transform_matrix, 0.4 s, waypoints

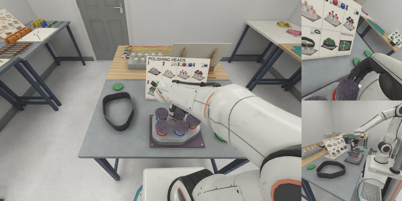R 448 -20 121, 0 0 -100, 52 -86 0, 69, tips 20 19 176, 33 110 178, 8 109 177, -15 61 79, -31 59 72. Base. Camera 16 154 713, 67 -2 -75, -3 -100 0
matrix: 0.856 0.518 0.003 0.448 0.518 -0.856 0.004 -0.020 0.005 -0.002 -1.000 0.121; gripper: 0.069; thumb: 0.020 0.019 0.176; index: 0.033 0.110 0.178; middle: 0.008 0.109 0.177; ring: -0.015 0.061 0.079; little: -0.031 0.059 0.072
base: 0.000 0.000 0.000

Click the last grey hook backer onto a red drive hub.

matrix: 0.855 0.519 -0.006 0.448 0.519 -0.855 0.001 -0.019 -0.004 -0.004 -1.000 0.125; gripper: 0.054; thumb: 0.025 0.065 0.166; index: 0.031 0.086 0.173; middle: 0.008 0.088 0.172; ring: -0.014 0.061 0.079
